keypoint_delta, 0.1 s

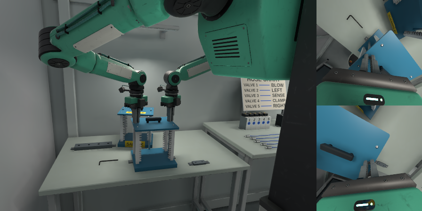R 71 274 918, 0 100 0, 65 0 76, 9. L -99 276 875, 0 100 0, 65 0 76, 8. Base. Camera 499, 1 22 98, 100 -3 0

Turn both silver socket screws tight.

R500500500500500516500500487 L500499501500500485500500514 B500500500
